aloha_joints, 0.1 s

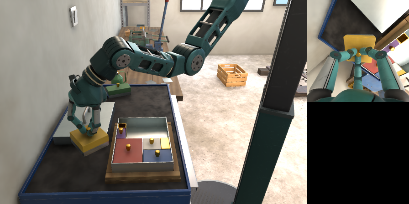R joints -65 41 72 -20 -70 -154, 373 523 1084, 10 9 -99, -78 -61 -14, 9, tips 0 -11 153, 12 7 152, -11 6 153. Torso joints 832. Base. Camera -39 927 1485, 39 -78 -49, -89 -45 0
[-1.134, 0.719, 1.257, -0.358, -1.214, -2.684, 0.06, 0.000, -0.011, 0.153, 0.012, 0.007, 0.152, -0.011, 0.006, 0.153, 0.832, 0.000, 0.000, 0.000]

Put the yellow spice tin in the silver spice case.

[-1.189, 0.626, 1.528, -0.526, -1.502, -2.531, 0.00, 0.000, -0.001, 0.148, 0.000, 0.000, 0.146, 0.002, -0.002, 0.145, 0.832, 0.000, 0.000, 0.000]
